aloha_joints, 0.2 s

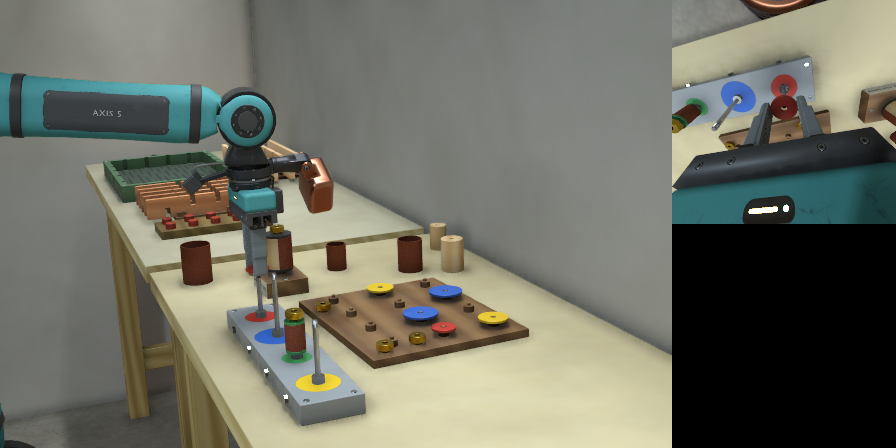R joints 2 -18 115 0 83 -10, 475 -14 113, 0 0 -100, -14 99 0, 35. Camera 338 -1430 517, 18 95 -24, 98 -19 -5
[0.034, -0.307, 2.003, 0.000, 1.444, -0.175, 0.32]

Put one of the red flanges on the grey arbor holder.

[0.034, -0.305, 2.036, 0.000, 1.409, -0.173, 0.23]
